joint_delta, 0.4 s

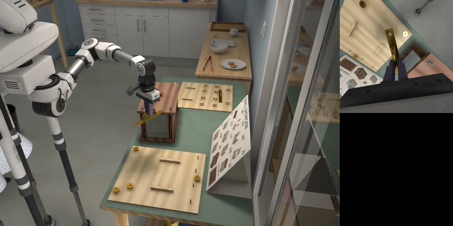R joints -84 107 81 118 71 89 -90, 624 157 246, 1 -1 -100, -82 57 -1, 9. Torso joints 650. Base. Camera 927 -917 965, -16 82 -55, 98 18 -1

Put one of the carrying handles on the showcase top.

R475468466418520573917491 B500500500
